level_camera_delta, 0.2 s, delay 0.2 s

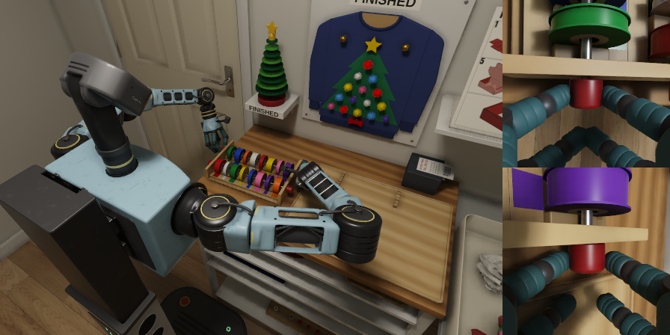R 168 763 804, 7 68 73, 33 -71 63, 23, tips 19 -19 132, 19 20 132, -19 16 131, -19 -16 131. L -165 764 980, 21 89 -41, -45 -29 -85, 17, tips 18 16 130, 19 -17 130, -19 -5 130, -19 5 130. Base. Camera 802, -3 66 75, 100 4 0

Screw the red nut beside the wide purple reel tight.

R500500499468500517481t500528485i500459474m500462475r500537475 L500500499535500482485t501475488i501539474m500534473r500465472 B500500500
